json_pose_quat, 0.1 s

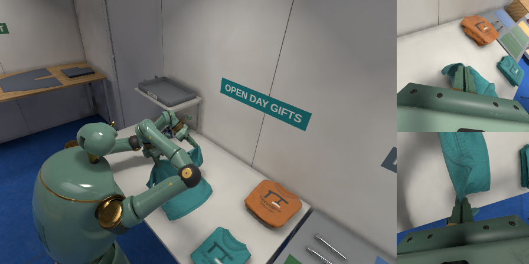R 411 -85 230, 16 -13 -98, -1 -99 13, 3. L 656 -73 230, 40 -64 -65, -74 -65 19, 2. Base. Camera -6 -816 997, 56 61 -56, 76 -65 5
{"right": {"position": [0.411, -0.085, 0.230], "rotation": [0.066, 0.995, 0.001, 0.081], "gripper": 0.003}, "left": {"position": [0.656, -0.073, 0.230], "rotation": [0.247, 0.844, -0.338, 0.334], "gripper": 0.002}, "base": [0.000, 0.000, 0.000]}

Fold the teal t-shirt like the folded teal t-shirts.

{"right": {"position": [0.411, -0.058, 0.207], "rotation": [0.086, 0.993, 0.004, 0.078], "gripper": 0.000}, "left": {"position": [0.656, -0.046, 0.207], "rotation": [0.271, 0.844, -0.327, 0.329], "gripper": 0.004}}
